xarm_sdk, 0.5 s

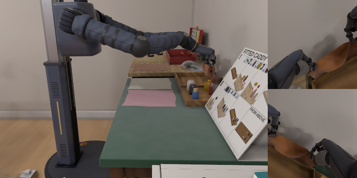R 742 5 883, 31 12 -94, 95 0 31, 0, tips 18 50 122, 18 64 124, 6 45 62, -10 43 56, -22 42 51. L 751 182 870, 31 -12 -94, -95 0 -31, 0, tips 14 -45 125, 23 -46 124, 6 -57 127, -11 -43 56, -22 -42 51. Base. Camera 453 -1313 1150, -10 95 -29, 100 9 -3
right.set_servo_cartesian([742.3, 5.0, 882.5, 161.8, -6.7, 92.3])
right.set_gripper_position(0)
right.move_thumb(18.4, 50.4, 121.7)
right.move_index(17.8, 64.1, 124.2)
right.move_middle(6.1, 45.5, 62.5)
right.move_ring(-10.2, 43.3, 56.0)
right.move_little(-21.8, 41.9, 51.0)
left.set_servo_cartesian([751.2, 182.1, 870.1, -161.6, -6.7, -92.4])
left.set_gripper_position(0)
left.move_thumb(13.9, -45.0, 124.9)
left.move_index(23.5, -45.5, 124.1)
left.move_middle(6.3, -56.9, 127.1)
left.move_ring(-10.6, -43.2, 56.0)
left.move_little(-22.0, -42.0, 51.0)
base.move(0.0, 0.0, 0.0)

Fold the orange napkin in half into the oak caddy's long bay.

right.set_servo_cartesian([731.2, 5.2, 876.0, 162.9, -6.9, 91.6])
right.move_thumb(18.9, 69.5, 111.4)
right.move_index(19.5, 42.6, 116.0)
right.move_middle(6.1, 45.5, 62.4)
right.move_ring(-10.3, 43.5, 55.6)
right.move_little(-21.2, 41.1, 51.7)
left.set_servo_cartesian([740.9, 181.6, 863.7, -162.7, -6.6, -92.6])
left.move_thumb(17.7, -68.5, 115.0)
left.move_index(20.1, -37.1, 120.6)
left.move_middle(5.3, -41.4, 119.5)
left.move_ring(-10.8, -43.3, 56.0)
left.move_little(-21.4, -42.0, 51.1)
